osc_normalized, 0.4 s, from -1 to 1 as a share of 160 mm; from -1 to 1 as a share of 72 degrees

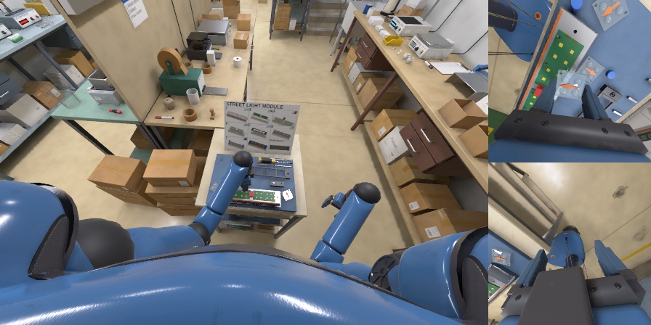R 346 -387 99, 0 0 -100, -54 -84 0, 94. L 446 42 91, 0 -1 -100, 94 34 0, 49. Base. Camera 100 6 845, 53 5 -84, 9 -100 0

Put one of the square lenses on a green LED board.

[0.000, 0.000, 0.000, 0.000, 0.000, 0.000, -1.00, -0.204, 0.188, 0.002, -0.002, -0.003, -0.228, 0.20, 0.000, 0.000, 0.000]
